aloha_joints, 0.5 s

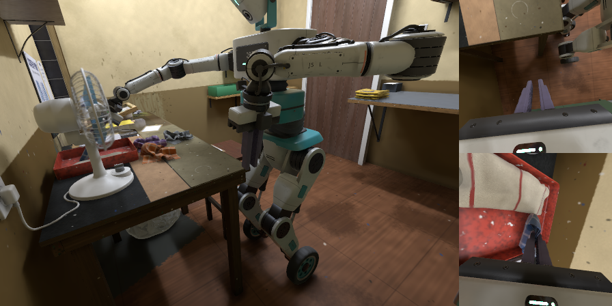R joints 87 39 -113 46 100 -28 -82, 766 -424 848, 69 0 -72, 72 0 69, 5. L joints 77 75 -79 118 95 -83 -48, 383 296 872, 0 -20 -98, -100 0 0, 16. Torso joints 321. Base. Camera 714 744 1134, -47 -79 -38, -84 53 -6
[1.343, 1.302, -1.379, 2.051, 1.652, -1.443, -0.835, 0.13, 1.523, 0.688, -1.967, 0.795, 1.746, -0.482, -1.431, 0.04, 0.321, 0.000, 0.000, 0.000]

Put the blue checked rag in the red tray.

[1.355, 1.303, -1.389, 2.051, 1.655, -1.443, -0.835, 0.13, 1.596, 0.889, -2.112, 1.198, 1.333, -0.386, -0.958, 0.04, 0.320, 0.000, 0.000, 0.000]
